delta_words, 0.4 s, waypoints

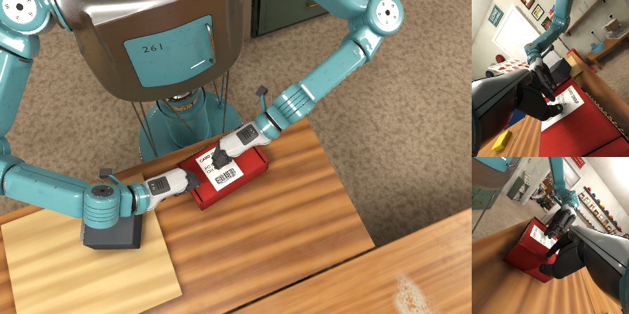R -117 863 262, 33 93 14, 85 -36 39, 10, tips 15 29 124, 15 64 126, 6 44 74. L -37 849 318, -36 90 -23, 75 43 50, 4, tips 21 -32 123, 16 -60 125, 6 -43 75. Base. Camera 930, -1 93 37, 100 1 0

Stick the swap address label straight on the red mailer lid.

R down 8 tipleft 1 open 1t500501500i499500501m500500500 L right 4 down 5 near 29 tipaway 0 open 12t486512502i500500500m500500500 B500500500
